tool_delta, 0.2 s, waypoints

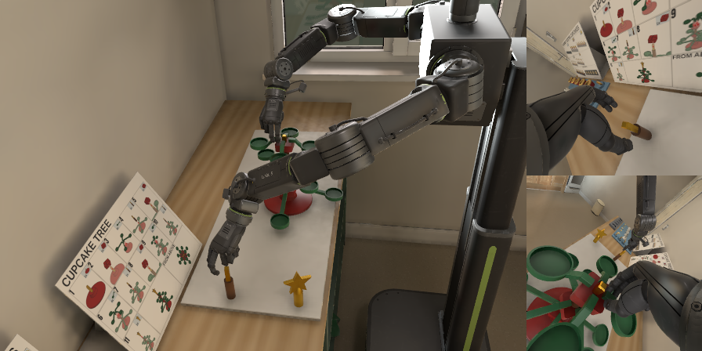R -18 739 1256, -4 100 -2, -25 -3 -97, 7, tips 13 29 104, 20 48 105, 6 49 105, -8 36 47, -18 35 43. L -161 851 856, 0 100 -1, 68 1 74, 58, tips 13 -4 104, 20 -75 106, 5 -75 105, -8 -33 56, -18 -33 50. Base. Camera 991, -4 57 82, 100 8 0

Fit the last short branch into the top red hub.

R500500501500500500493t502513495i499494498m498492496r500499500l501499501 L500500500500500500499t500500500i500500500m500500500r500500500l500500500 B500500500
